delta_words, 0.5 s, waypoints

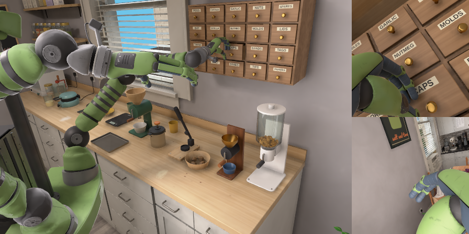R -30 176 596, 52 62 59, 83 -20 -53, 118, tips 15 -28 141, 23 110 144, 6 110 144. L 239 264 1338, 58 49 64, -34 87 -36, 37, tips 15 -15 146, 23 -67 144, 6 -66 143. Camera 888, -3 41 91, 100 7 0

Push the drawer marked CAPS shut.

R right 0 L right 14 away 16 tipaway 0 open 3t500501500i500498500m500495501
